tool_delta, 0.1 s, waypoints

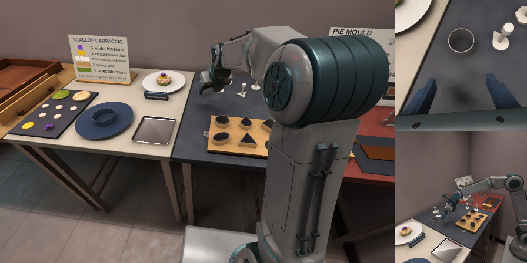R 51 408 629, -15 85 51, 96 0 29, 73. Base. Camera 486, 0 72 69, 100 0 0

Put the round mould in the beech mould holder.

R545501540500501499500 B500500500
